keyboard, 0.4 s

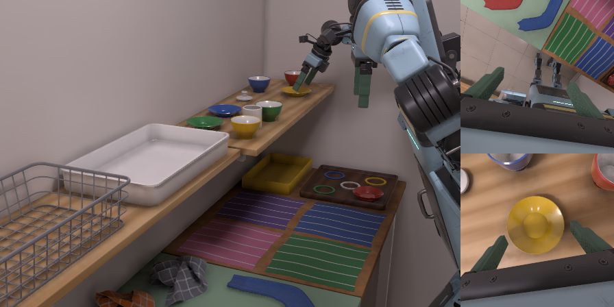R 257 438 2018, -42 89 20, 46 1 89, 110. L 292 300 1260, 0 100 0, 12 0 99, 110. Base. Camera 842, 0 33 94, 100 0 0

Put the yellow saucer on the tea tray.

R> f19 s3
